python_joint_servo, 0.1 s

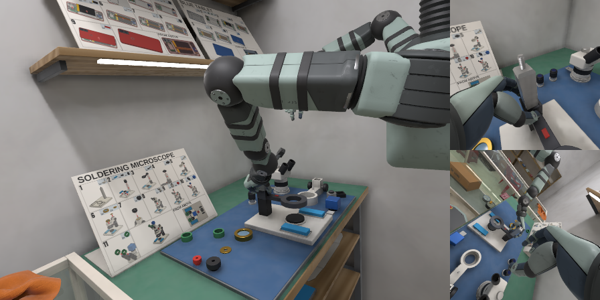R joints 156 35 10 97 -2 -60 -89, 471 -236 345, 0 0 -100, 9 100 0, 27, tips 13 12 104, 13 66 105, 5 36 62, -8 34 55. L joints 105 20 41 108 3 30 -6, 507 -18 118, -2 -62 -79, -100 0 2, 33, tips 12 -16 104, 20 -62 105, 5 -62 105, -8 -36 46. Torso joints 780. Base. Camera 41 677 420, 65 -74 -18, -76 -65 -11
right.servo_j([2.715, 0.619, 0.168, 1.698, -0.036, -1.046, -1.554])
right.gripper.move(0.027)
right.move_thumb(0.013, 0.012, 0.104)
right.move_index(0.013, 0.066, 0.105)
right.move_middle(0.005, 0.036, 0.062)
right.move_ring(-0.008, 0.034, 0.055)
left.servo_j([1.830, 0.354, 0.712, 1.890, 0.051, 0.529, -0.102])
left.gripper.move(0.033)
left.move_thumb(0.012, -0.016, 0.104)
left.move_index(0.020, -0.062, 0.105)
left.move_middle(0.005, -0.062, 0.105)
left.move_ring(-0.008, -0.036, 0.046)
torso.move(0.780)
base.move(0.000, 0.000, 0.000)

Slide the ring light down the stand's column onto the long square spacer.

left.servo_j([1.830, 0.354, 0.712, 1.890, 0.051, 0.528, -0.102])
left.gripper.move(0.045)
left.move_thumb(0.013, -0.010, 0.104)
left.move_index(0.020, -0.069, 0.105)
left.move_middle(0.005, -0.069, 0.105)
left.move_ring(-0.008, -0.035, 0.051)
